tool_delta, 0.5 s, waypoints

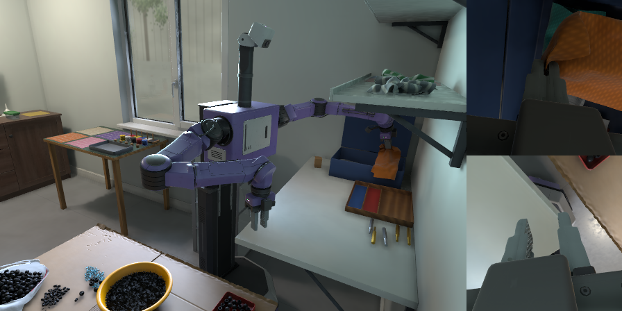R 102 559 864, 0 100 -1, -87 0 -50, 30. L 870 450 1501, 43 85 31, -46 50 -73, 3. Base. Camera 651, 1 33 94, 100 -2 0

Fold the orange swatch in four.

R500500500 L499499502500501500502 B500500500
